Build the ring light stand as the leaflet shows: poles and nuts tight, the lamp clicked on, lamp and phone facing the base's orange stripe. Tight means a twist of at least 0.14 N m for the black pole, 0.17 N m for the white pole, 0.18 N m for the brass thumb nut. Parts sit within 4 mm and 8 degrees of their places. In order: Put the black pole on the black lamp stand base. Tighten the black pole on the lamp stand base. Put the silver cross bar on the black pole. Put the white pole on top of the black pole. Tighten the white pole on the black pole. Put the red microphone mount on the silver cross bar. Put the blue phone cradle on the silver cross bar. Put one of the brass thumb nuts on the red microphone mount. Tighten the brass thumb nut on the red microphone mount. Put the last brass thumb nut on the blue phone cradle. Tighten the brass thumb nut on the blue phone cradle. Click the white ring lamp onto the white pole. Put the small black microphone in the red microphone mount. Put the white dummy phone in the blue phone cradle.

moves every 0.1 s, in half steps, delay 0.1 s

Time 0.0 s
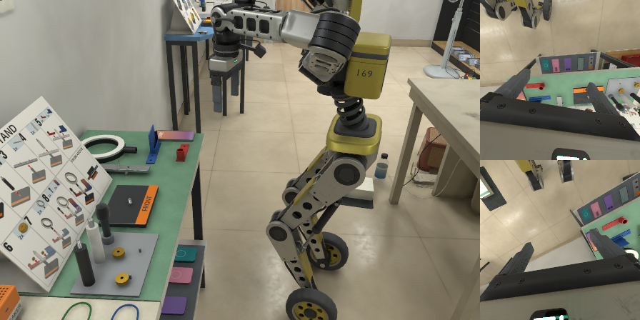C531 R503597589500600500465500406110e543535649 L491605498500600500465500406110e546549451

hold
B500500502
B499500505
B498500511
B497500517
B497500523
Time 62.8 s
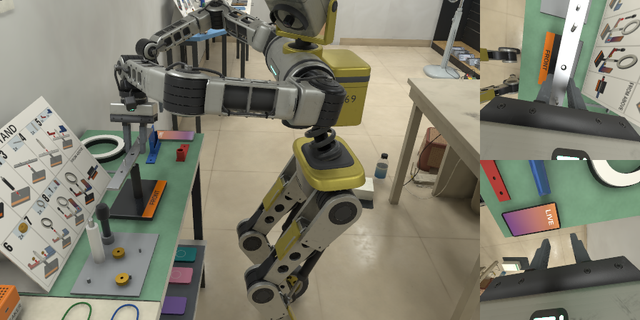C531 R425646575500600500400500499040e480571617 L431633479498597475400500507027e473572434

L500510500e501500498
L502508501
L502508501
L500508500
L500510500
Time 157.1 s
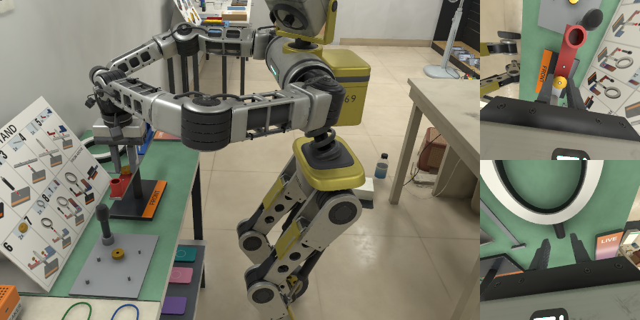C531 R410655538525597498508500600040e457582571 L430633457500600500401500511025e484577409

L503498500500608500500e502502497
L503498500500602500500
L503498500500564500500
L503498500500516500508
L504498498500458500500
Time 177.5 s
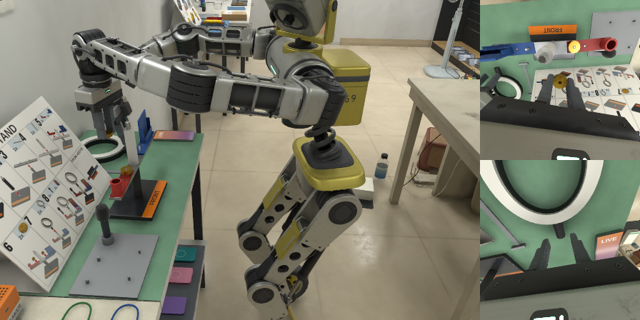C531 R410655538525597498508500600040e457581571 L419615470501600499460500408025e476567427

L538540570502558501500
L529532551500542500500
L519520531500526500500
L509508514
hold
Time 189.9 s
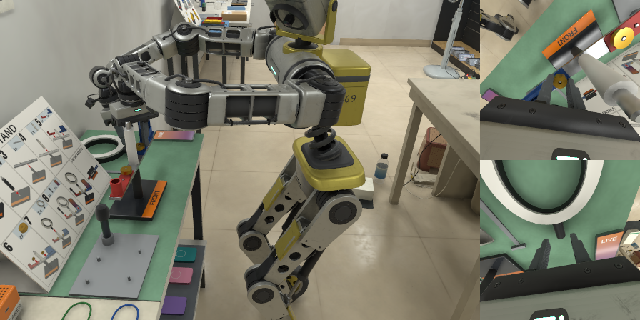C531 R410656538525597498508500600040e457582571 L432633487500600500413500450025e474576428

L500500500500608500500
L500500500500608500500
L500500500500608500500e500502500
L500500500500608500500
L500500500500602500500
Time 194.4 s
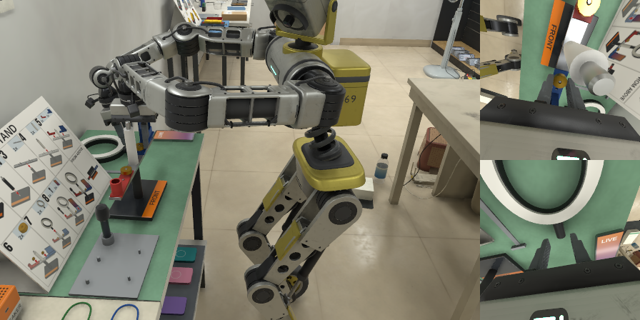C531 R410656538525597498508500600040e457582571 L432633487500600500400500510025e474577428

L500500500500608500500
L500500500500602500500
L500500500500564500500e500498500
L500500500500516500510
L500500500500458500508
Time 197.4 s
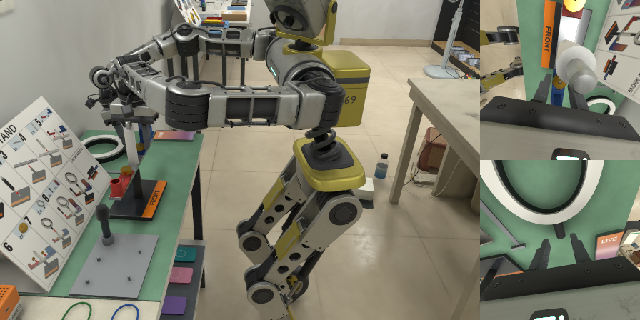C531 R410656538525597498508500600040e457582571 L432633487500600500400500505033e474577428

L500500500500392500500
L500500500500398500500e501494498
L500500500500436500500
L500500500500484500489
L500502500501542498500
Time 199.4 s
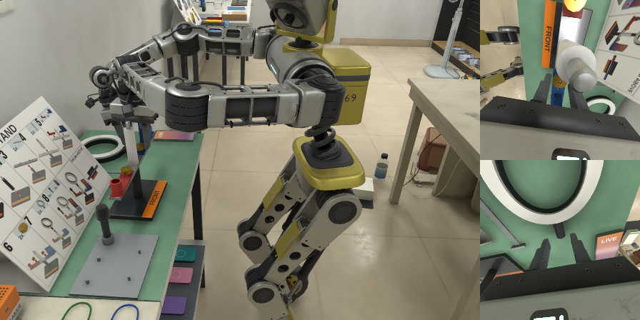C531 R410655538525597498508500600040e457581571 L432633487500600500401500514033e474577428

L500500500500392500500
L500500500500400500500
L500498500500438500500
L500500500500478500500
hold
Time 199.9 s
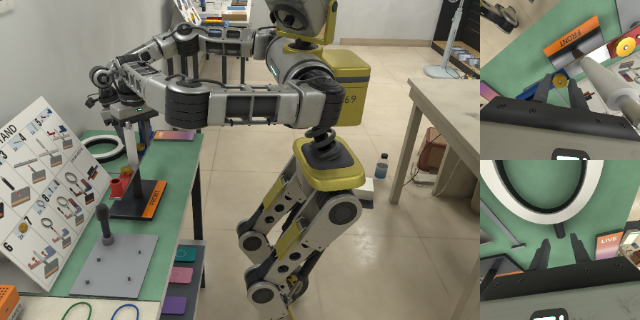C531 R410655538525597498508500600040e457582571 L432633487500600500427500432033e474576428

hold
L500500500500546500489
L500500500500592500500e499500502
L500500500500606500500
L500500500500608500500
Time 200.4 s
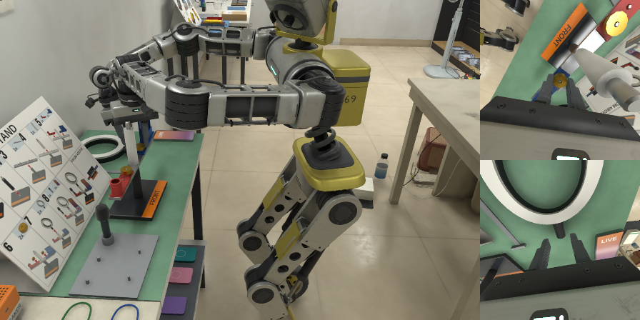C531 R410655538525597498508500600040e457582571 L432633487500600500405500469026e474576428

L500500500500608500500
L500500500500608500500e500500500
L500500500500608500500
L500500500500602500500
L500500500500564500500
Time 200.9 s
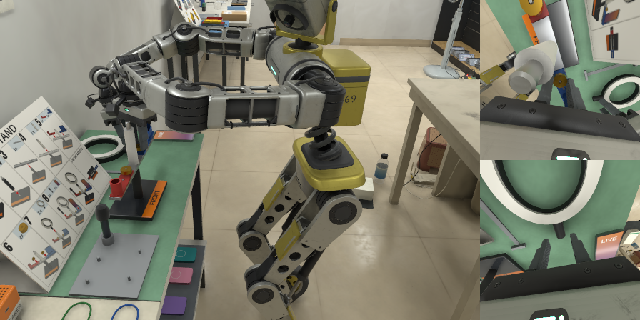C531 R410655538525597498508500600040e457582571 L432633487500600500424500565025e474578428

L500500500500516500510
L500500500500458500508e501494498
L498500499500412500500
L500500500500394500500
L500500500500392500500e500490503
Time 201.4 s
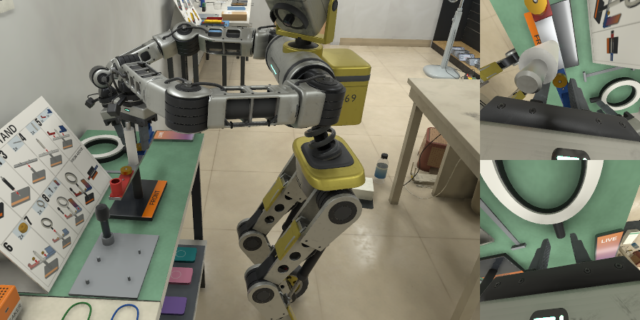C531 R410655538525597498508500600040e457581571 L432633487500600500410500544033e474578428

L500500500500392500500
L500500500500392500500
L500500500500392500500
L500500500500398500500e500494500
L500500500500436500500
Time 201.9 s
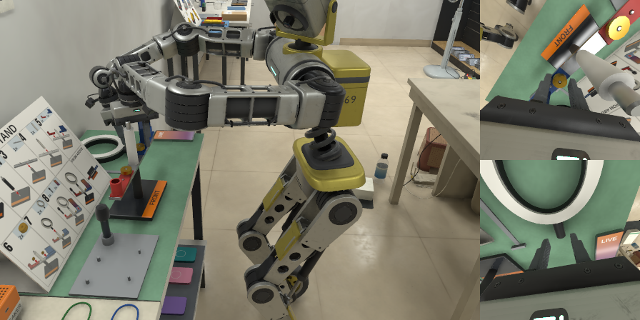C531 R410655538525597498508500600040e457582571 L432633487500600500416500446033e474577428

L500500500500484500489
L500502500500542500500
L500500500500588500500
L500500500500606500500e500502500
L500500500500610500500
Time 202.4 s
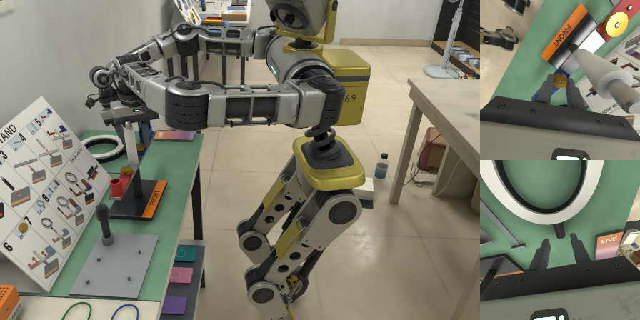C531 R410656538525597498508500600040e457581571 L432633487500600500409500459025e474577428

L500500500500610500500
L500500500500608500500e499500502
L500500500500608500500
L500500500500600500500
L500500500500564500500
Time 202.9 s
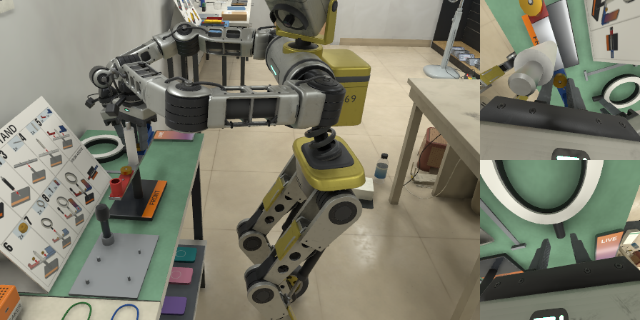C531 R410655538525597498508500600040e457582571 L432633487500600500424500565025e474577428

L500500500500516500508
L500500500500458500500
L500500500500412500500e501494498
L500500500500394500500
L500500500500392500500
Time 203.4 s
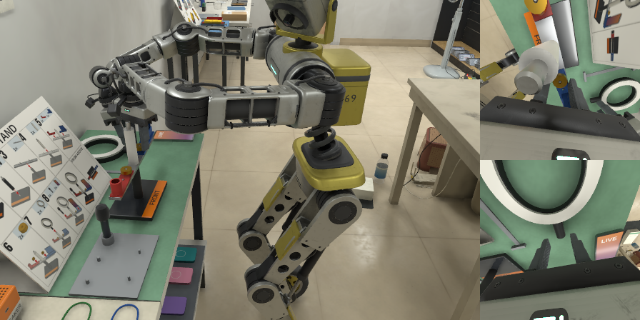C531 R410655538525597498508500600040e457581571 L432633487500600500410500544033e474578428

L500500500500392500500e499490504
L500498500500392500500
L500498500500392500500
L500500500500400500500
L500502500501436498500
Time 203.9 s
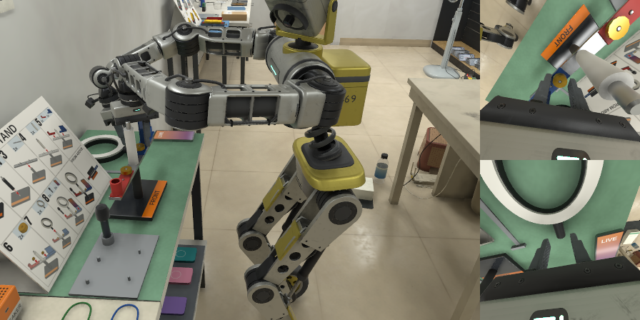C531 R410655538525597498508500600040e457582571 L432633487500600500415500447033e474576428

L500500500501484498489
L500500500500542500500e501498498
L500500500500588500500
L500500500500606500500e500500500
L500500500500608500500
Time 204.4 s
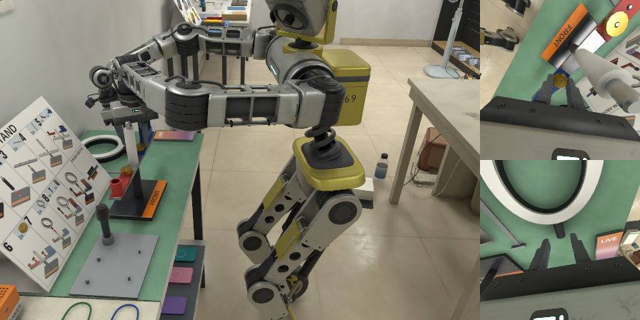C531 R410655538525597498508500600040e457582571 L432633487501600500405501469025e474577428

L500500500499608502500
L500500500500608500500
L500500500500608500500e501500498
L500500500500602500500
L500500500500564500500
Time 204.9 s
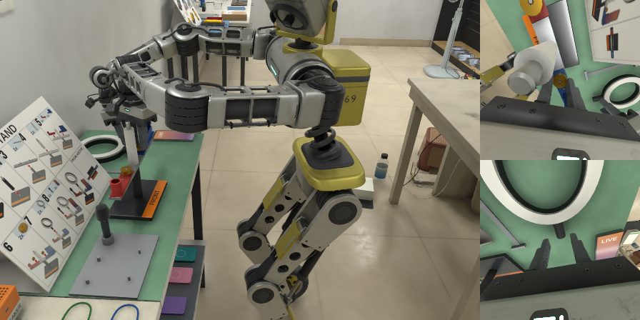C531 R410656538525597498508500600040e457582571 L432633487500600500424500565025e474578428

L500500500500516500508
L500500500500458500500
L500500500500412500500e501496498
L500500500500394500500
L500500500500392500500e501494498
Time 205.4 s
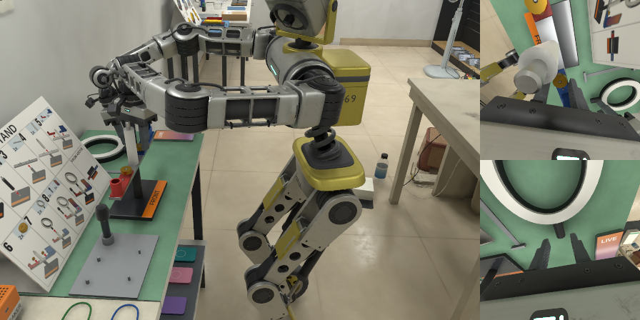C531 R410655538525597498508500600040e457582571 L432633487500600500410500544033e474578428

L500500500500392500500
L500498500500392500500e500490503
L500500500500392500500
L500500500500398500500
L500500500500436500500
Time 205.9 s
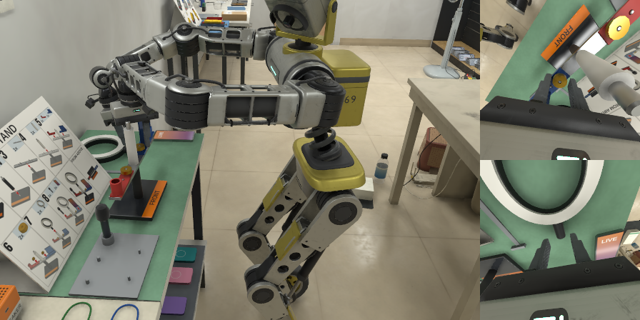C531 R410656538525597498508500600040e457582571 L432633487500600500416500447033e474576428

L500500500
hold
hold
L500500500500546500489
L500500500500590500500e500498500
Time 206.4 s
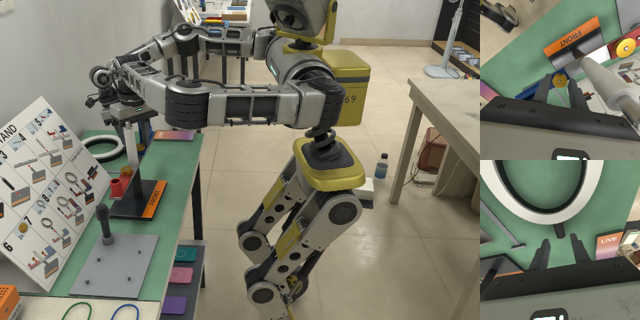C531 R410655538525597498508500600040e457582571 L432633487500600500424500435033e474576428

L500500500500606500500
L500500500500608500500
L500500500500608500500
L500500500500608500500e500500500
L500500500500608500500
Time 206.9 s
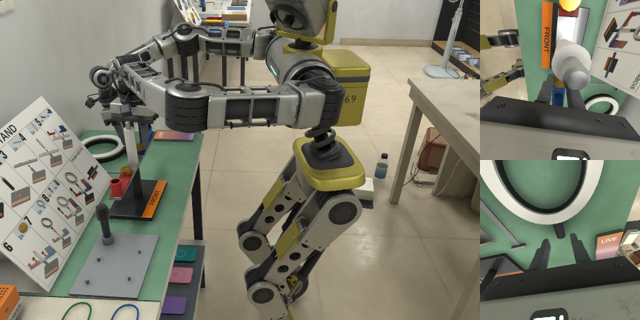C531 R410656538525597498508500600040e457582571 L432633487500600500404500529025e474578428

L500500500500602500500
L500500500500564500500
L500500500500516500510
L500500500500458500508
L500500500500412500500e501494498
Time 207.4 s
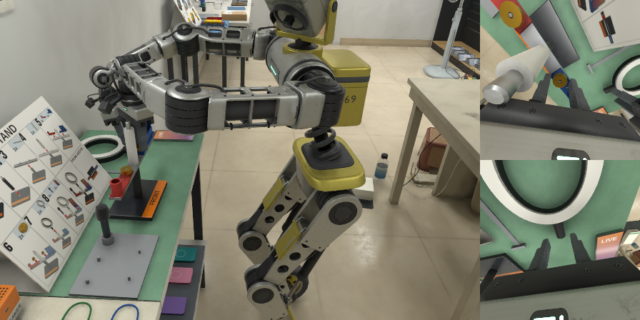C531 R410655538525597498508500600040e457582571 L432633487500600500433500574035e474578428

L500500500500394500500
L500500500500392500500e502488501
L500502500500392500500
L500498500500392500500
L500498500500392500500
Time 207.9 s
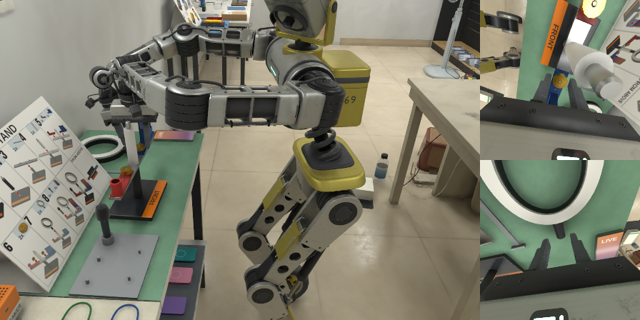C531 R410656538525597498508500600040e457582571 L432633487500600500401500484033e474577428

L500500500500400500500
L500502500500436500500e500494500
L500500500500484500489
L500500500500542500500
L500502500501588498500
